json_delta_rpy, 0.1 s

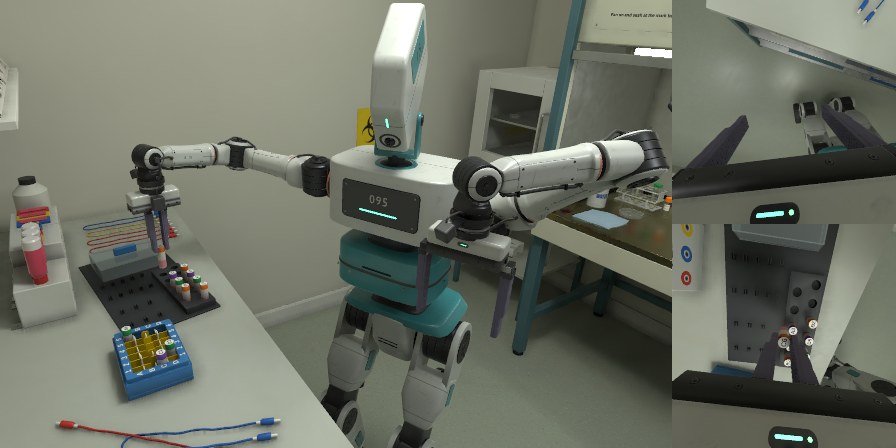R 335 -583 164, 0 -1 -100, -95 31 0, 20. L 342 278 280, 0 0 -100, 0 -100 0, 128. Base. Camera 1074 495 781, -76 -50 -41, -56 83 2

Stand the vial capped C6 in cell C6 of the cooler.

{"right": {"position": {"x": 16.8, "y": 16.0, "z": 0.8}, "rotation": {"roll": 0.2, "pitch": 0.2, "yaw": -0.6}, "grip": 0.00}}
